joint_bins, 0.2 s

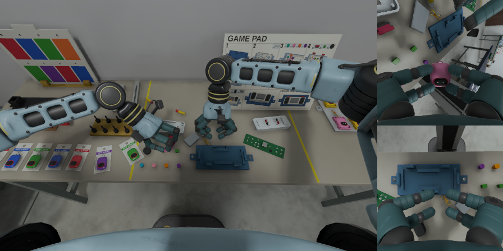R joints 91 27 -104 91 113 -88 -29, 394 -84 849, -43 1 -90, 1 100 0, 17, tips 19 -16 109, 19 16 109, -19 17 109, -19 -17 109. L joints 66 55 -80 118 113 -63 116, 341 49 877, -30 -64 -71, -30 -64 71, 22, tips 18 19 107, 19 -19 107, -19 -17 106, -19 17 106. Torso joints 635. Base. Head 0 56. Camera 125 1 1322, 56 0 -83, 0 -100 0

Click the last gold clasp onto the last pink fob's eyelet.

127 128 128 127 127 128 127 38 128 128 128 128 128 128 128 128 128 128 128 128 128 128 128 128 128 128 128 17 128 128 128 128 128 128 128 128 128 128 128 128 128 128 128 128 128 128
